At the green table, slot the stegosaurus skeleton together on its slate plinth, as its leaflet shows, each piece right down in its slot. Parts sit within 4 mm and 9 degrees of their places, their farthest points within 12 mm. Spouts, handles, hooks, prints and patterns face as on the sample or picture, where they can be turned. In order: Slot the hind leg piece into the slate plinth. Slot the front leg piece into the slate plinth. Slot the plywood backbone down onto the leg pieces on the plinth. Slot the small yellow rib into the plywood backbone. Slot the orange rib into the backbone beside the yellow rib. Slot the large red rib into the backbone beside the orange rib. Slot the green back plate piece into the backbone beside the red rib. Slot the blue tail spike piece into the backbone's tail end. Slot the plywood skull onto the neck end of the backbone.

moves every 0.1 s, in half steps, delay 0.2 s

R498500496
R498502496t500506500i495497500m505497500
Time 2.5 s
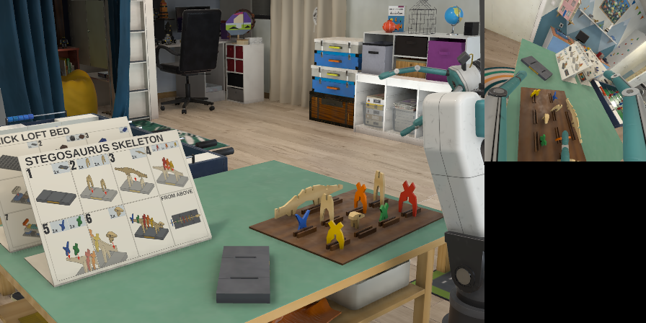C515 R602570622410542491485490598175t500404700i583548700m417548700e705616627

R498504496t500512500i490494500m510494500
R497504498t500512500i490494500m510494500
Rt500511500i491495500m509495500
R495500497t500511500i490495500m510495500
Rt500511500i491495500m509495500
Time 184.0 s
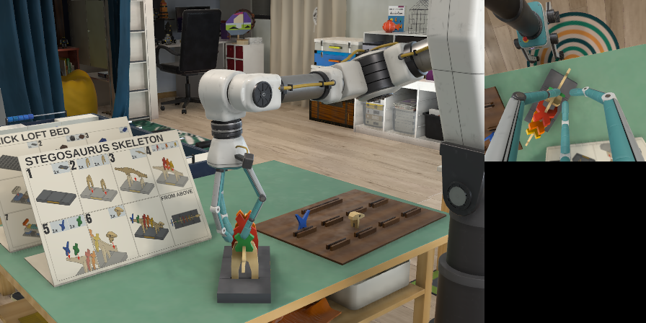C515 R499615537505600500400505504022t500482700i515509699m485509700e573544583

Rt500496502
hold
R499514504
R499516509t500496501
R499518512
R498520516
R499522519
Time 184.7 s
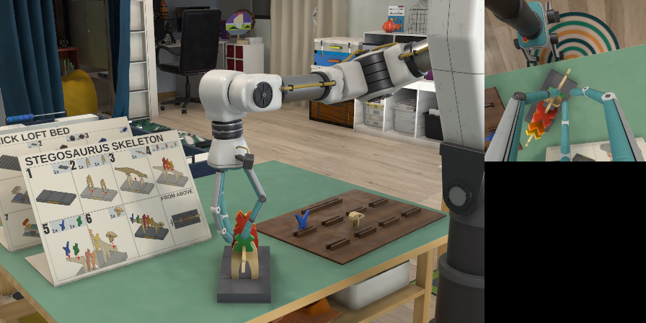C515 R499615537505600500400505504022t500482700i515509699m485509700e573544583

R500522520
R500522517t500496502
R500522514
hold
hold
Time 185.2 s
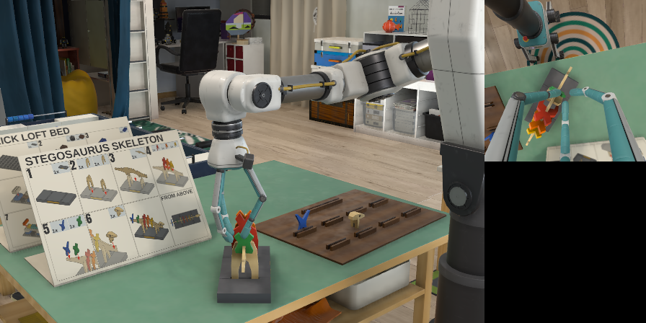C515 R499616539505600500400505504021t500483699i515509699m485509700e574544584

hold
Rt500494502
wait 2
R498510503
R498504503
R498500506t500494503
R499498509
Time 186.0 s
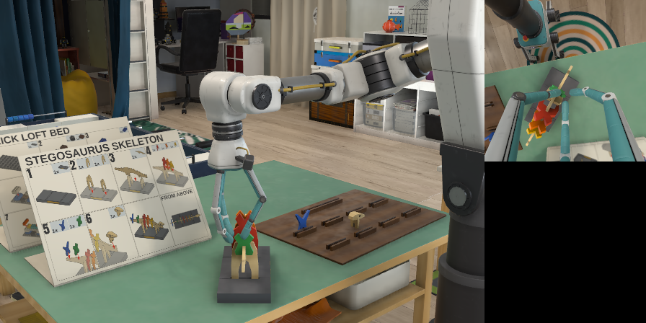C515 R499616540505600500400505504021t500483699i515509699m485509700e574544584

R500498514
R501498516t500497501
R500500514t500498500
hold
Rt500499499
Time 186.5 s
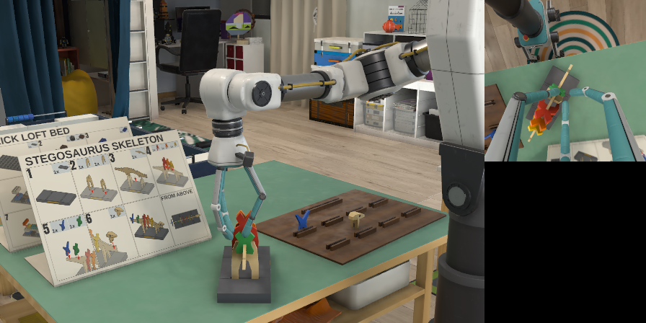C515 R499615542505600500400505504023t500480701i515509699m485509700e575543585

hold
Rt500500499
Rt500501500
R496500499t500501500
R496492499t500502500
R496476499
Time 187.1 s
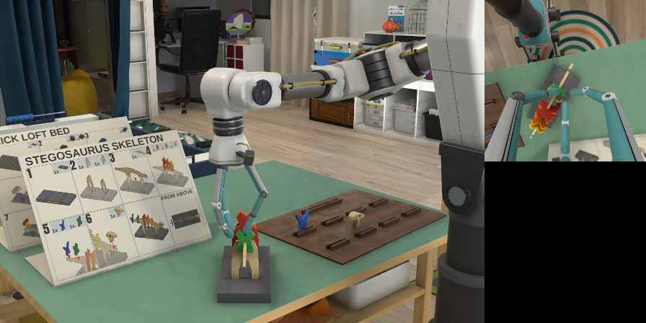C515 R499615542505600500400505504023t500480700i515509699m485509700e575543585

R494460501e502474518
R495450507498496499500
R495446514497490500500t500501500
R497452525494482498500
R496466539491474499500
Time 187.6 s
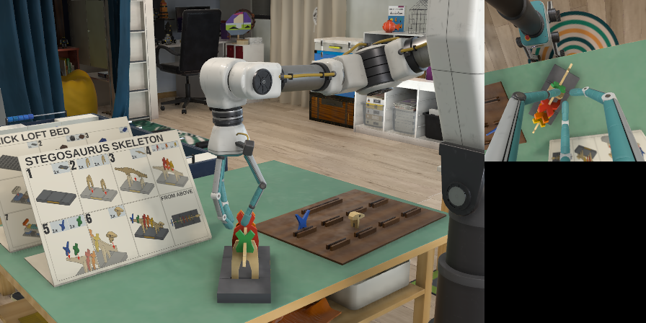C515 R499609542505600500400505504022t500482700i515509699m485509700e574540587

R497482549488466499500
R496494556486460500500
R499502560484456498500
R500508562485454497500
R500510562486454495500
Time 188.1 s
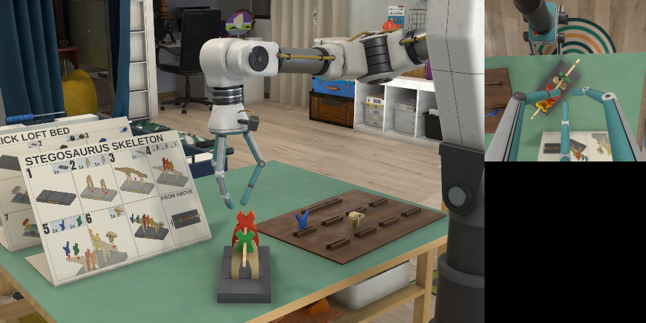C515 R499601550505600495401504484022t500483700i515509699m485509700e577535592

R503512558486456495500
R503514558487456493500
R505516558486456492500
R505516558487454491500
R506516556487454491500
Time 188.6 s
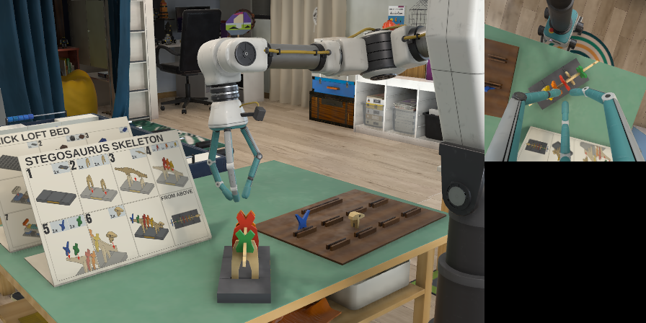C515 R501602562511598487412504453022t500483700i515509699m485509700e579533595

R506518553489454492500
R509518553490454490500
R510518551490454490500
R512518553491456489500
R513520551492456487500
